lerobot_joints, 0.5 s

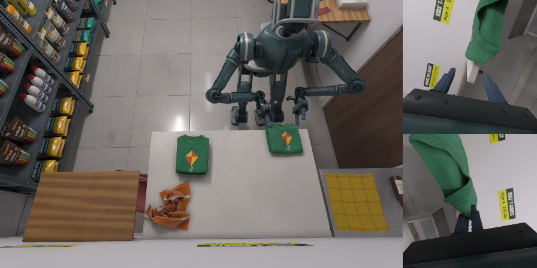R joints 59 36 -107 127 -41 -89 10, 448 -67 14, 99 17 -1, 1 1 100, 7. L joints 66 46 -123 133 -49 -92 25, 415 131 4, 98 -18 1, -1 -8 -100, 65. Torso joints 266. Base. Camera 1002 -456 1182, -40 -1 -92, 1 100 -2
{"right_j1.pos": 59.5, "right_j2.pos": 35.5, "right_j3.pos": -106.9, "right_j4.pos": 126.7, "right_j5.pos": -41.0, "right_j6.pos": -89.1, "right_j7.pos": 10.0, "right_grip.pos": 7, "left_j1.pos": 66.4, "left_j2.pos": 46.2, "left_j3.pos": -122.8, "left_j4.pos": 133.4, "left_j5.pos": -49.0, "left_j6.pos": -91.5, "left_j7.pos": 24.9, "left_grip.pos": 59, "t1.pos": 266.5, "forward.pos": 0.0, "left.pos": 0.0, "turn_left.pos": 0.0}

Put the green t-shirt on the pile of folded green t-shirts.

{"right_j1.pos": 59.5, "right_j2.pos": 35.5, "right_j3.pos": -106.9, "right_j4.pos": 126.6, "right_j5.pos": -41.1, "right_j6.pos": -89.1, "right_j7.pos": 10.0, "right_grip.pos": 5, "left_j1.pos": 67.4, "left_j2.pos": 45.5, "left_j3.pos": -122.5, "left_j4.pos": 132.3, "left_j5.pos": -47.0, "left_j6.pos": -91.2, "left_j7.pos": 20.6, "left_grip.pos": 59, "t1.pos": 266.5, "forward.pos": -0.1, "left.pos": 0.0, "turn_left.pos": 0.0}
